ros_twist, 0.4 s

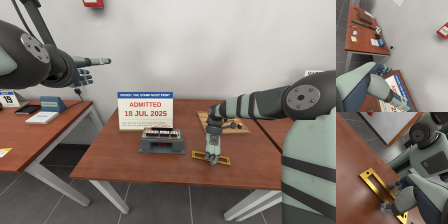R 389 -224 12, 1 0 -100, -95 31 -1, 27, tips 12 12 105, 13 66 105, 6 36 63, -8 34 55. L 477 160 381, 86 -46 -21, -34 -84 42, 81, tips 13 10 103, 18 -89 104, 3 -89 105, -11 -90 102. Base. Camera 139 -8 475, 79 -8 -61, -10 -100 0

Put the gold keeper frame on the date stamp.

right_twist: {linear: {x: 0.000, y: 0.000, z: -0.001}, angular: {x: 0.00, y: 0.01, z: -0.02}}
right_gripper: {position: 0.023}
right_thumb: {thumb_x: 0.000, thumb_y: 0.012, thumb_z: 0.000}
right_index: {index_x: -0.002, index_y: -0.008, index_z: 0.000}
right_middle: {middle_x: 0.000, middle_y: 0.000, middle_z: 0.000}
right_ring: {ring_x: 0.000, ring_y: 0.000, ring_z: 0.000}
left_twist: {linear: {x: 0.000, y: 0.000, z: 0.000}, angular: {x: 0.00, y: 0.00, z: 0.00}}
left_gripper: {position: 0.081}
left_thumb: {thumb_x: 0.000, thumb_y: 0.000, thumb_z: 0.000}
left_index: {index_x: 0.000, index_y: 0.000, index_z: 0.000}
left_middle: {middle_x: 0.000, middle_y: 0.000, middle_z: 0.000}
left_ring: {ring_x: 0.000, ring_y: 0.000, ring_z: 0.000}
cmd_vel: {linear: {x: 0.000, y: 0.000}, angular: {z: 0.000}}
